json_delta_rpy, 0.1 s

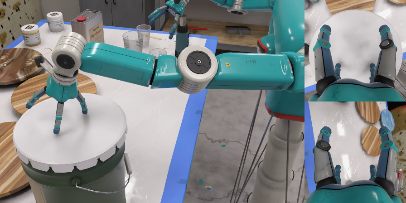R 541 -192 367, 47 58 -67, 73 -68 -7, 126, tips 0 -73 123, 72 0 123, 0 72 123, -73 0 123. L 686 436 385, 37 -15 -92, 34 -90 28, 126, tips 0 73 123, 73 0 123, 0 -73 123, -73 0 123. Camera 252 1113 951, 20 -79 -58, -97 -24 0

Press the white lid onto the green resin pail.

{"left": {"position": {"x": 0.2, "y": -0.1, "z": -2.0}}}
